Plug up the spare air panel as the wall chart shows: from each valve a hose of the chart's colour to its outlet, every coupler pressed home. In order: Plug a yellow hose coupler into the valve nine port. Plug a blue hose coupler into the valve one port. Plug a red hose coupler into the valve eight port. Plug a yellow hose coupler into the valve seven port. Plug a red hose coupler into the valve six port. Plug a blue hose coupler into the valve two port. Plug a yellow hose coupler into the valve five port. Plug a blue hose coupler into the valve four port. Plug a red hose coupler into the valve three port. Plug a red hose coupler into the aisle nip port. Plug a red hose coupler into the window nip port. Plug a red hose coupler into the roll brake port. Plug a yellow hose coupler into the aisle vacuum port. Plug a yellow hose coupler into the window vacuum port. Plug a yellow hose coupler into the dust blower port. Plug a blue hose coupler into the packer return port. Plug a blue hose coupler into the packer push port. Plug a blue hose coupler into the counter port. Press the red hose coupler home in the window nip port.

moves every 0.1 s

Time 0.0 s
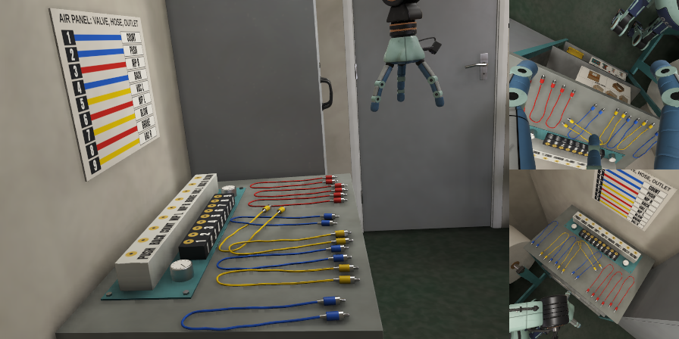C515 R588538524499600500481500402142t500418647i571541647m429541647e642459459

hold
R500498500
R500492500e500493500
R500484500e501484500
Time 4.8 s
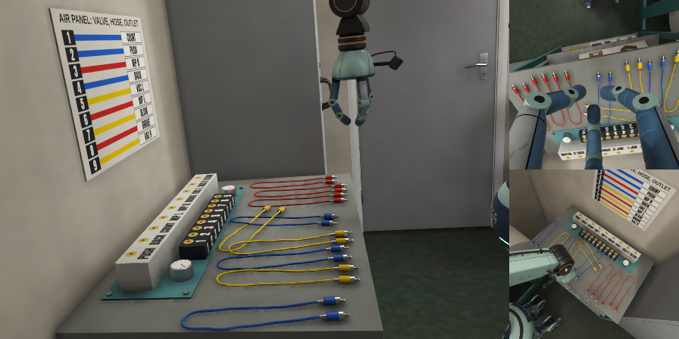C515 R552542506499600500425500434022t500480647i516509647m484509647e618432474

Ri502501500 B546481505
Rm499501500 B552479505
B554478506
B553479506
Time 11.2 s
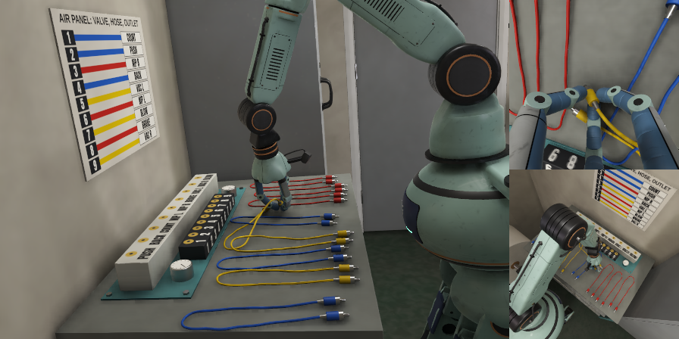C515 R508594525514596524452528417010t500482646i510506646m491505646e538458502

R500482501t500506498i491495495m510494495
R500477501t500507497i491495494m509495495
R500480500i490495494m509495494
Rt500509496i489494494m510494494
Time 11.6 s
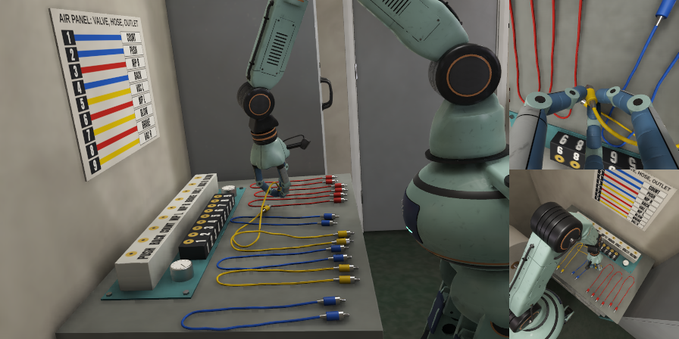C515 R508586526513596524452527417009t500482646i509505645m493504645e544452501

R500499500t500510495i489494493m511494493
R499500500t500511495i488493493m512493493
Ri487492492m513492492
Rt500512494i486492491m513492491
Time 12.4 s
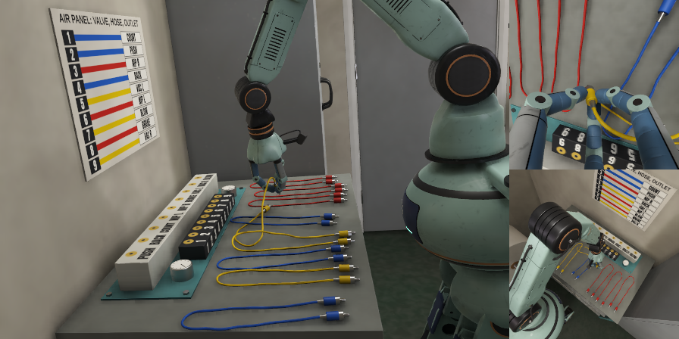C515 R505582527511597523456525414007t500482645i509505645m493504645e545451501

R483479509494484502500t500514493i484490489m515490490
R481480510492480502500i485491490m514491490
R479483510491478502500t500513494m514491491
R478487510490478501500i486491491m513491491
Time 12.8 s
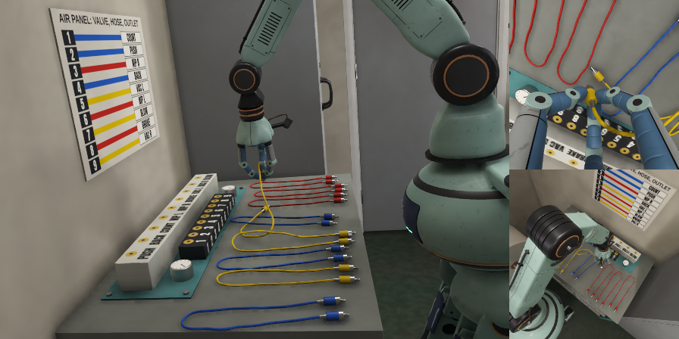C515 R497574531503599513483513402008t500482645i508505645m493504645e550448504

R477489511490478501500
R475491512490476500500m513492492
R472493514489474498500i487491492m512492492
R468496515488471497500t500512494
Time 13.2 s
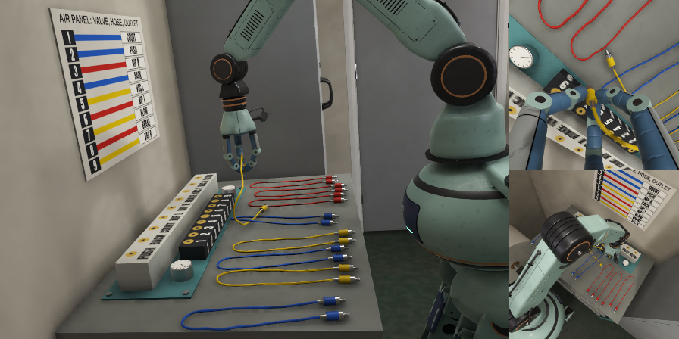C515 R485570536502600497521497402008t500482645i509505645m493504645e547452511

R464501516487469496500
R464508516489473495500
R466517515493481496500
R474523511496489499500
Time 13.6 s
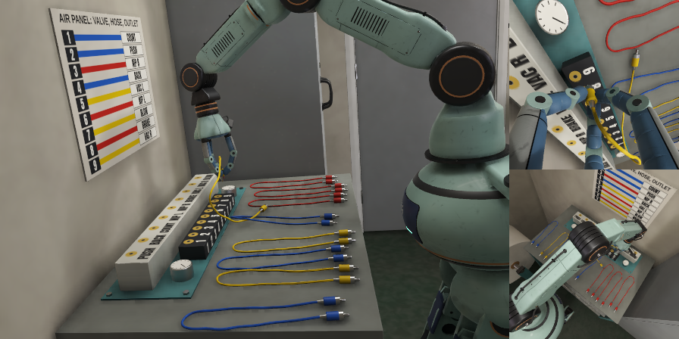C515 R470575543512598485552481417008t500482645i508505645m493504645e534470520

R485524507
R493517504
R498508501
hold
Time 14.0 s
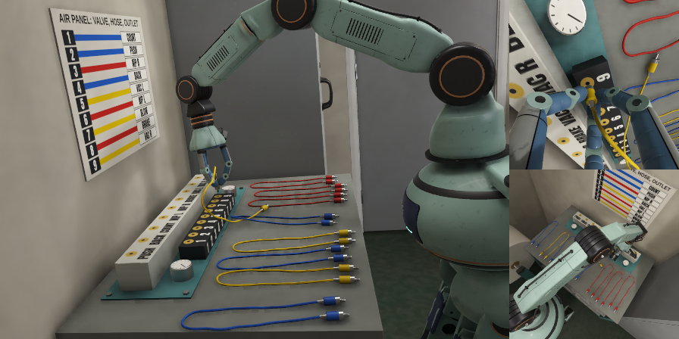C515 R467581544512598484554480418008t500482645i508505645m493504645e529479522

hold
hold
R500503499
R499506498500500501500t500513494i488491492m511492493
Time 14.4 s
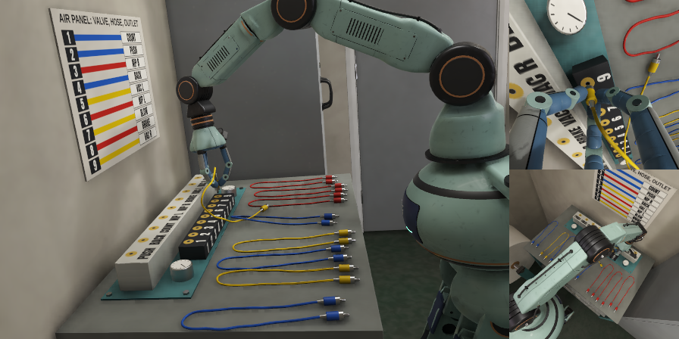C515 R467582544511598484554481418008t500482645i508505645m493504645e529479522

R499506499
R500505500
R500504500
R500504500
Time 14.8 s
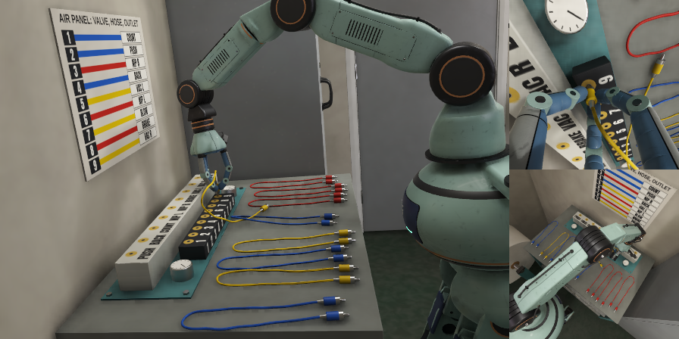C515 R467584544510598484554481418008t500482645i508505645m493504645e529480522

hold
hold
hold
R500505500t500519489i480486485m519487486
R501510500t500524486i475483479m524484480
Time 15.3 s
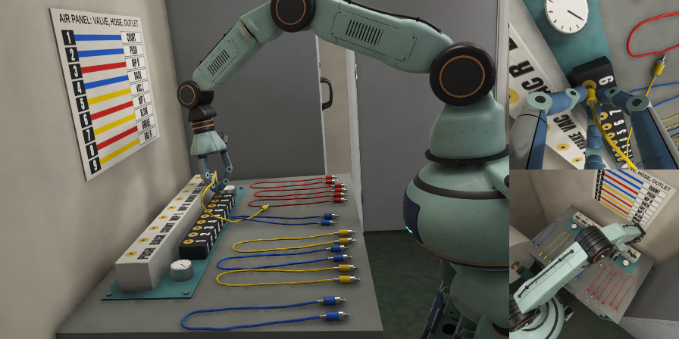C515 R467585544510598484554481418007t500482645i508505645m493503645e529480522

R501513499t500524485i475483478
R501515499
R501512499i477482479
Rt500521488i475483478m526484477
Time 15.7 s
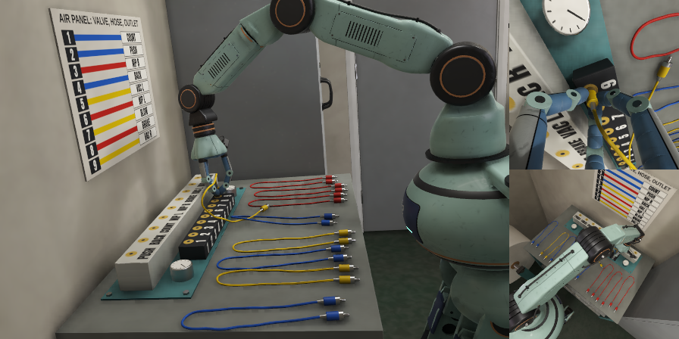C515 R467587544510598485554482418005t500484644i506506644m495505644e528481522

hold
hold
hold
R501505500t500514493i483488487m518488486
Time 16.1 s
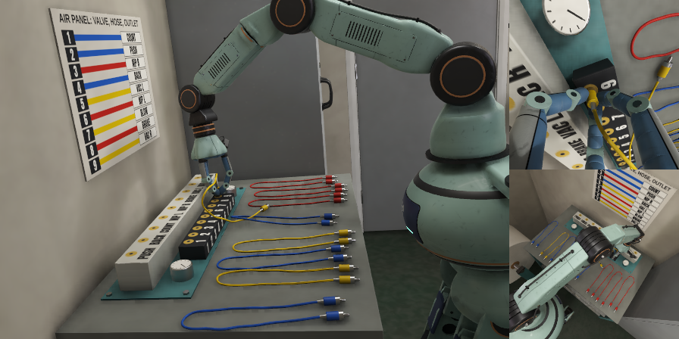C515 R467587544509598485554482418005t500484644i506507644m495505644e528481522

R500501500t500503499i496497498m505497498
R500501500t500499500i501501500m499501500
R500500500t500498500i502501500m498501500
R499495501
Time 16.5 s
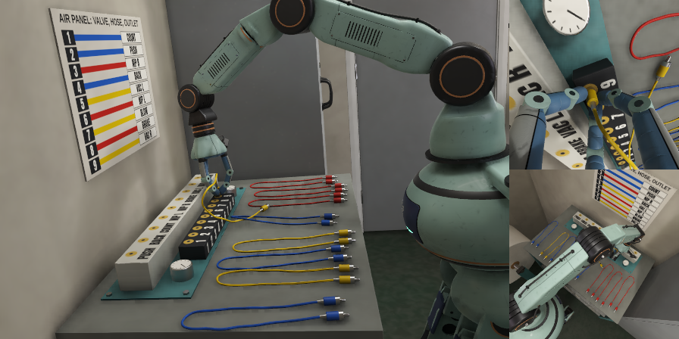C515 R467587544510598485554482418010t500482644i508508645m493506645e528481522

R499491502
R499492501
Rt500503500m501499499
Rt500505500i499498499
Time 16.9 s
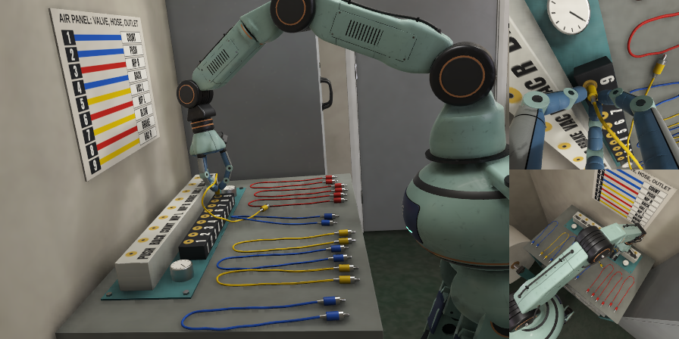C515 R467584544510598484554481418012t500482644i509509645m492507645e529480522

hold
Ri498498499
Rt500503499
R501501500t500503498
Ri498498498
Rt500503498
Rt500504498
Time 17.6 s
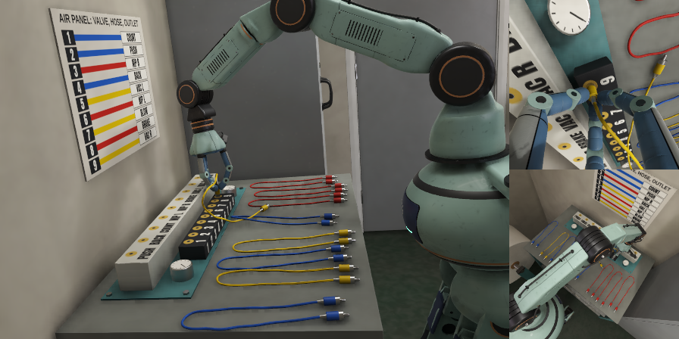C515 R467584544510598484554481418009t500485644i508509644m492507645e529480522

Rm502499499
Ri498497499
Rt500505498
R500492501
R498481503
R496468505
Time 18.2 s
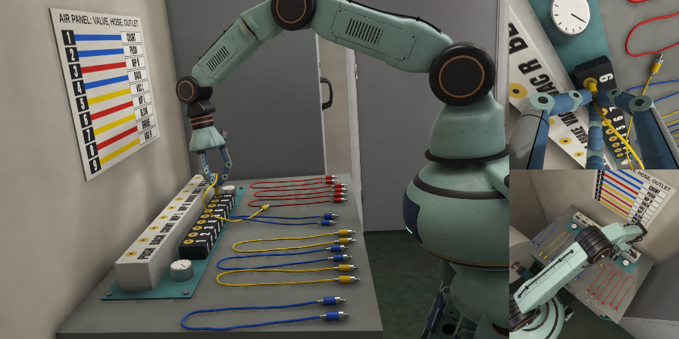C515 R466580545510598484554481418005t500489642i508507644m493506644e530478522

R496459506t500496502i505501501m493504501
R505461495501504501500t500493503i507502501m490504501
R518471477502509501500t500492504i508503502m490504502
R527486464503518501500i506503502m494502502
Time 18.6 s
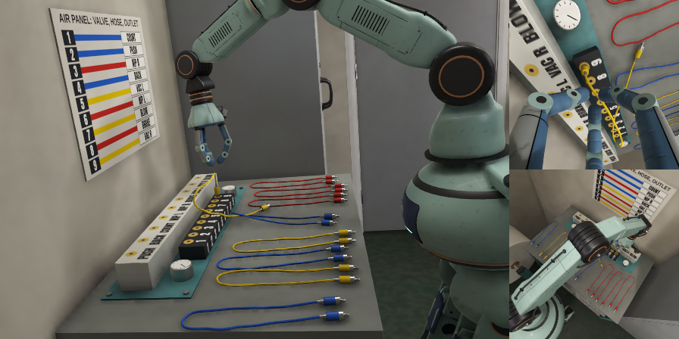C515 R469565542508599485549483414018t500483645i514508645m485509646e536467518

R531497459505528502500t500497502m498501501
R531502459506533502500
R528503463507533501500t500499500
R526504466507532500500
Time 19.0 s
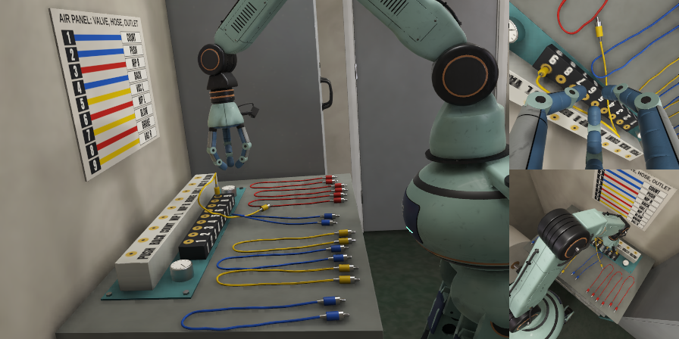C515 R481565524500600493505493400024t500480647i517510646m482510647e547451506

R524505467506531500500
R523505469505530499500
R522505470505529498500
R521505470505528497500
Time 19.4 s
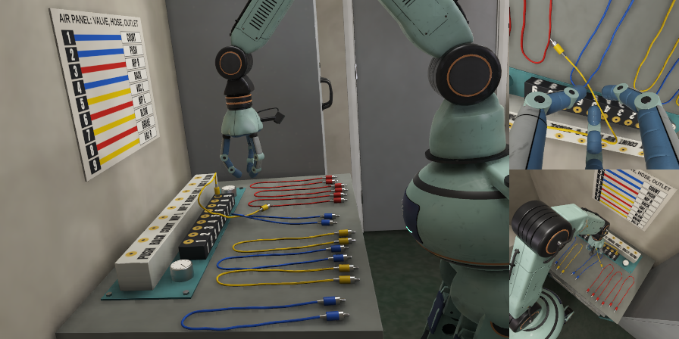C515 R491567510500600502460502408024t500480646i517510646m482510647e553445498

R521506470505528497500
R522507469505530496500
R523509469504531495500
R525511467504533494500
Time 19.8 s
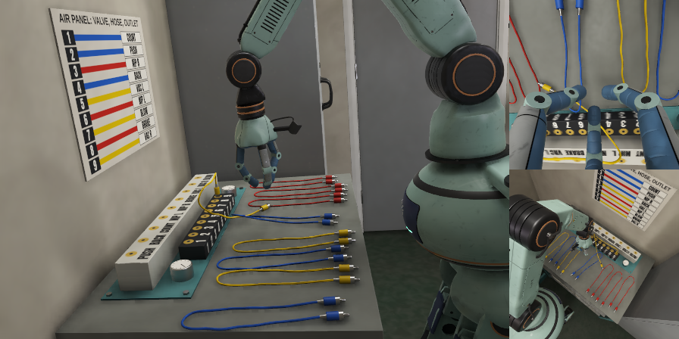C515 R501571496508599508425511435024t500480646i517510646m482510647e553444490

R525513466504535494500
R526515465503536493500
R526518465501535493500
R525521467500530494500
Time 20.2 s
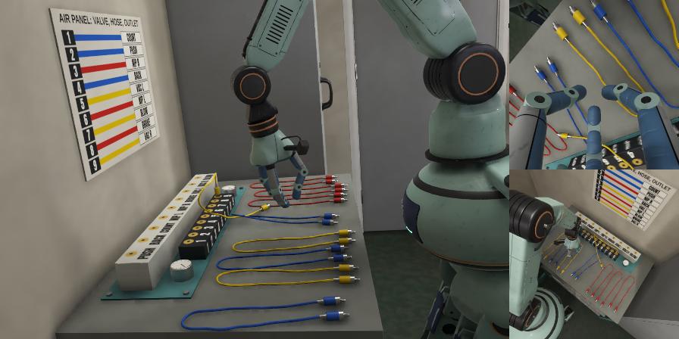C515 R513577480522597505404522483024t500480646i517510646m482510647e550446484

R523522470500522495500
R519520475500513497500
R514517482499506499500
R508511490
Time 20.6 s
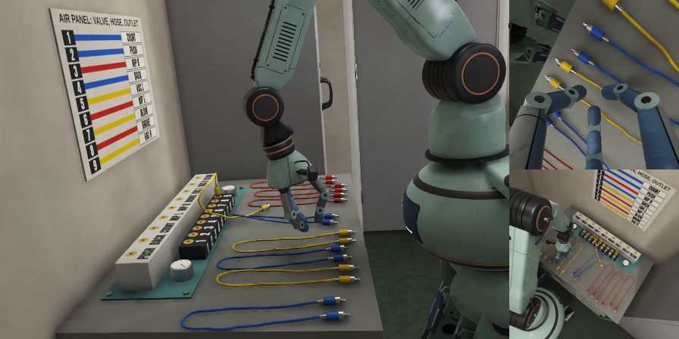C515 R521586469527596500404527505024t500480646i517510646m482510647e545450479

R503504497499501500500
R500501499
hold
R500500500
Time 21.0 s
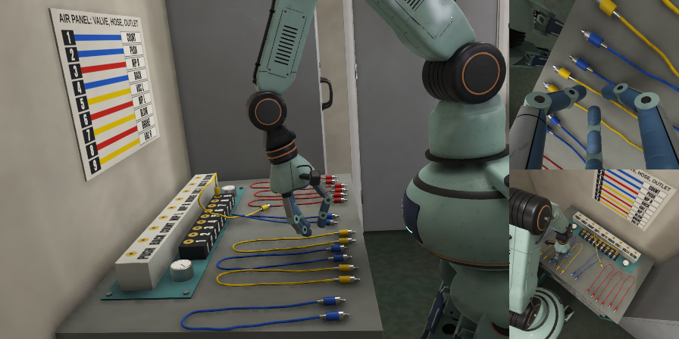C515 R521587468527596499404527505024t500480646i517510646m482510647e545451478

R506503498
R513508495
R516511493500501499500
R517512492
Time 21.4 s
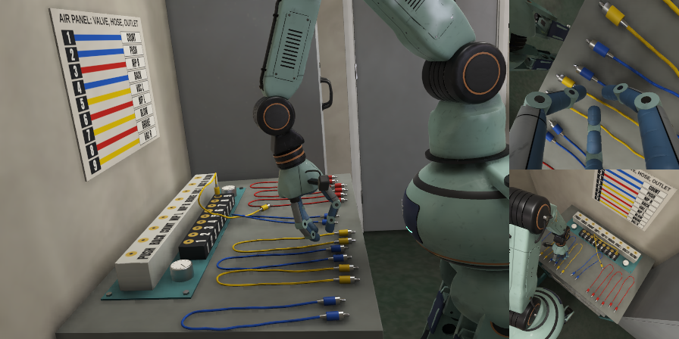C515 R526590466528596498404528506024t500480646i517510646m482510647e544452476

R513512493
R510512495
R506510498
R503507499
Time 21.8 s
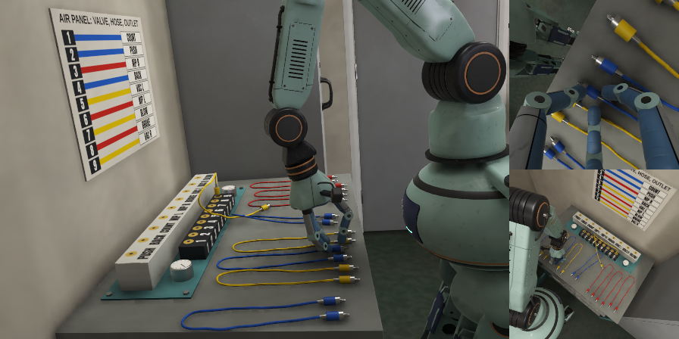C515 R531595463528596498404528506024t500480646i517510646m482510647e542454474

R503505500
R504503500
R504503500
R505504500t500498501
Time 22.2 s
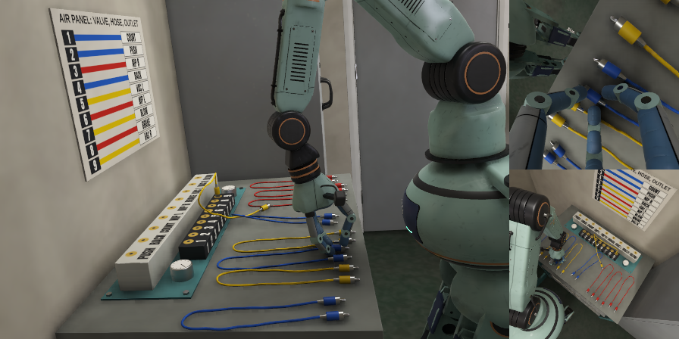C515 R532597463528596498404528506023t500482645i517510646m482510647e541455474

R504504500
Rt500497502
Rt500497502
hold
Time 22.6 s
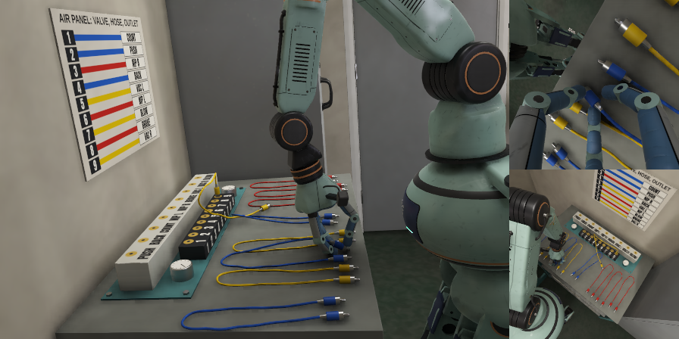C515 R533597463528596498404528506024t500479646i517510646m483510646e541455473

hold
hold
Ri496498500m504498500
Rt500499500
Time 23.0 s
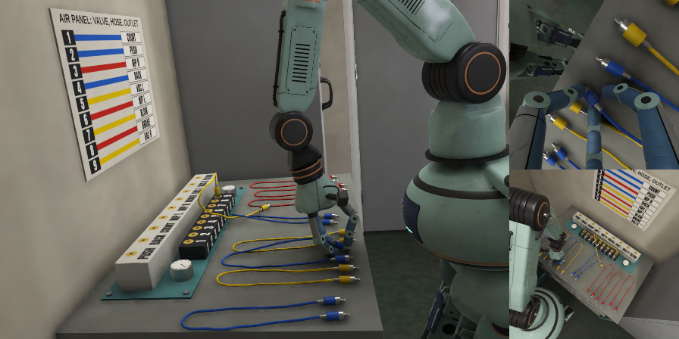C515 R533597463528596498404528506024t500479647i517510646m483510646e541455473

Rt500501500m504498500
Rt500501500i496498500m504498500
Rt500499500i496498500m504498500
Rt500499500i496498500m504498500
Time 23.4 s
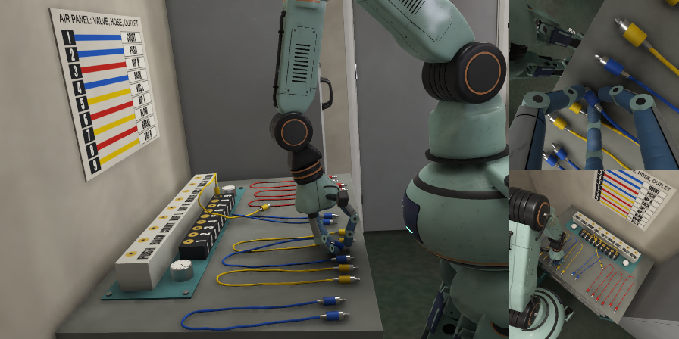C515 R533597463528596498404528506017t500479646i512507646m488507647e541455473

Ri496497500m504497500
Rt500502499i497498498m504498498
Rt500506498i494497496m507497496
Ri493497495
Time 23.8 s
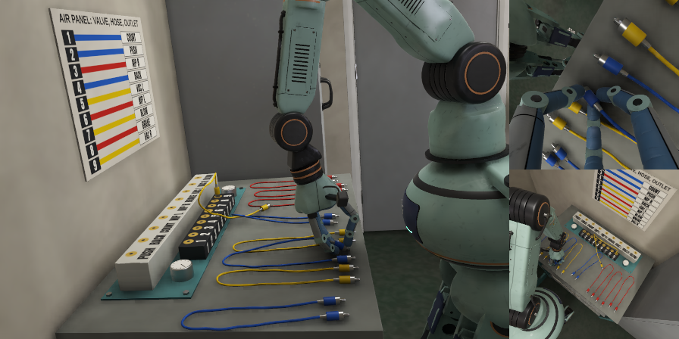C515 R533597463528596498404528506015t500478646i510506646m489506646e541455473

R500500499t500506498i492496495m508496495
R499497499t500507498i492495495m508495495
R499493500t500507498i491494495m509494495
R500487500t500508498i490495495m510494495
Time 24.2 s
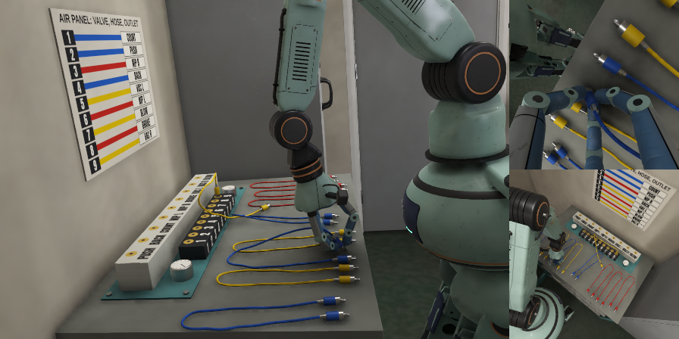C515 R533596463528596498404528506009t500481645i508504644m492505645e543454474

R500482500t500508497i492495496m508494495
R500478500t500509496i491495495m509494495
R500480500t500510495i490494494m510493494
R500489500t500511495i489494493m511493493
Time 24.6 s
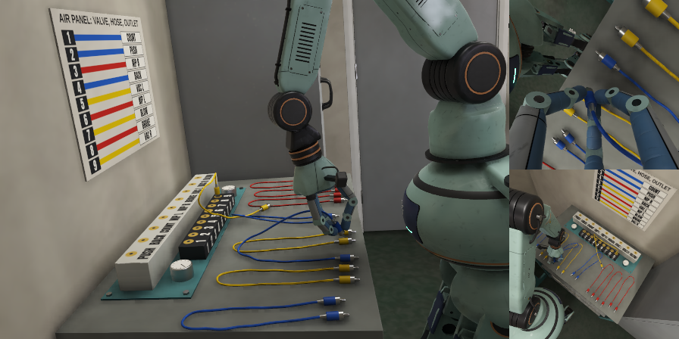C515 R533587463528596498404528506008t500481646i507504644m492505645e549448475

Ri488493492m511492492
Rt500512494i488492492m512491491
Rt500513494i487492492m513491491
Rt500514493i486491491m513490491
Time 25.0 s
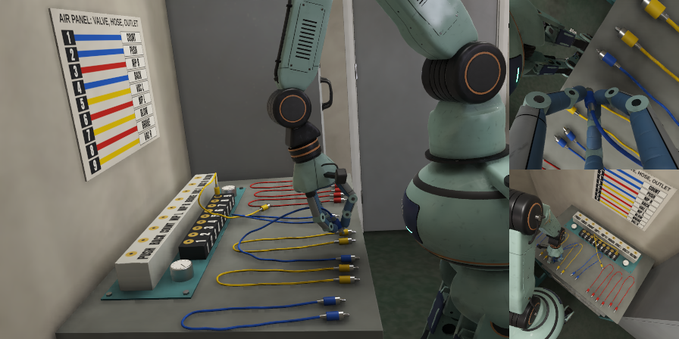C515 R533586463528596498404528506007t500481645i507504644m493504644e550447475

Rt500515492i486491490m514490490
R493495501500498500500t500516491i485490489m515489489
R483487502500495501500
R474482502499486503500t500514493i487491491m514490490
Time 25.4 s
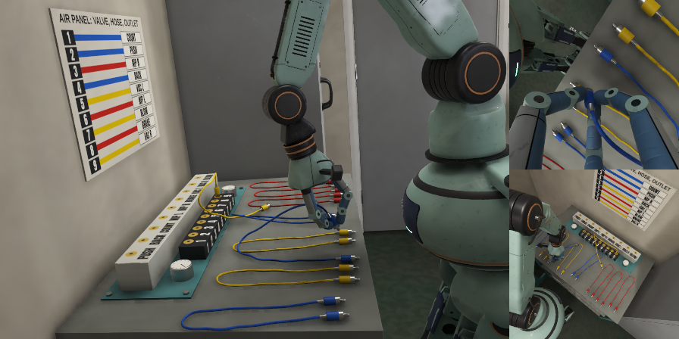C515 R529584464527596499404527503007t500481645i507504644m493504644e551447476

R469481502499474506500i488491492m513490491
R467482502498467507500t500513494i488492492m512491492
R468485502498464507500i489492493m511491492
R469488503497464507500
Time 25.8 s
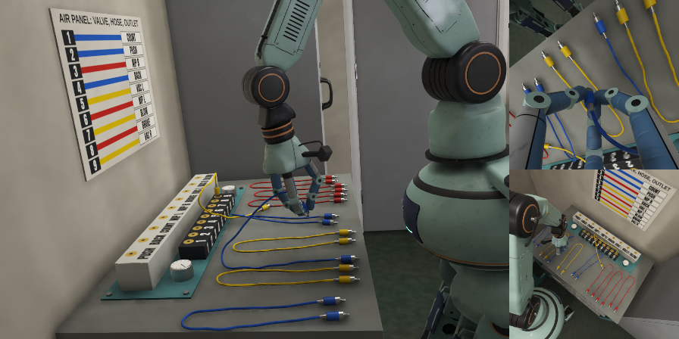C515 R515576465517598507411518459007t500481645i507504644m493504644e554444476

R468490503495463507500i490492493m510491493
R468492504494463506500
R468494504494464505500
R469495503494465504500
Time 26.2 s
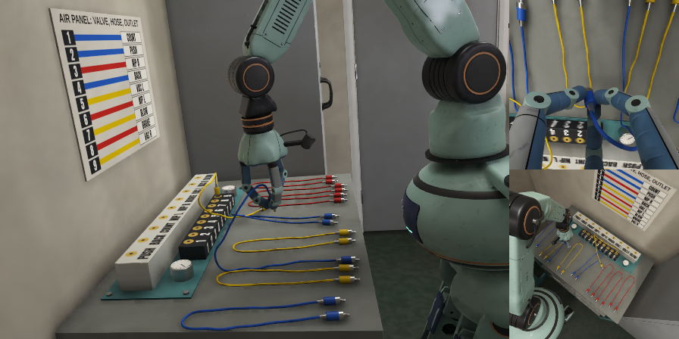C515 R501572467504600504446505416007t500481645i507504644m493504644e553444479

R471496503493467503500m509491493
R471497504493468502500
R472499504493468501500
R470500503493467500500i491492494
